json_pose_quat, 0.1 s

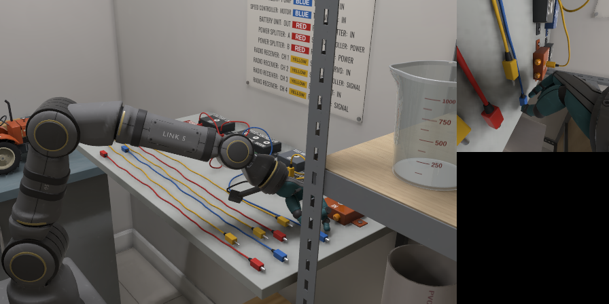R 484 -333 20, 0 -71 -71, 100 1 0, 10, tips 12 23 105, 13 55 105, 5 36 62. Base. Camera -134 -864 511, 56 73 -39, 80 -61 0
{"arm": {"position": [0.484, -0.333, 0.020], "rotation": [0.271, 0.650, 0.656, -0.270], "gripper": 0.010, "thumb": [0.012, 0.023, 0.105], "index": [0.013, 0.055, 0.105], "middle": [0.005, 0.036, 0.062]}, "base": [0.000, 0.000, 0.000]}

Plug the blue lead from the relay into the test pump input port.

{"arm": {"position": [0.484, -0.332, 0.011], "rotation": [0.270, 0.653, 0.653, -0.271], "thumb": [0.012, 0.024, 0.105], "index": [0.013, 0.056, 0.105], "middle": [0.005, 0.037, 0.062]}}
